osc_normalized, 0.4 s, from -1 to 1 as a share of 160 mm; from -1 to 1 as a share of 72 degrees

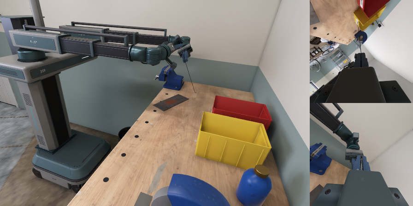R 845 77 330, 27 96 4, 71 -23 67, 6. L 890 59 268, 23 -95 -22, 82 7 57, 1. Camera 1041 -887 509, -27 83 -48, 94 34 5

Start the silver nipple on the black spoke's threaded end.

[0.082, -0.069, 0.064, 0.043, 0.023, -0.069, 1.00, 0.043, -0.076, 0.043, -0.059, 0.113, 0.081, 1.00]
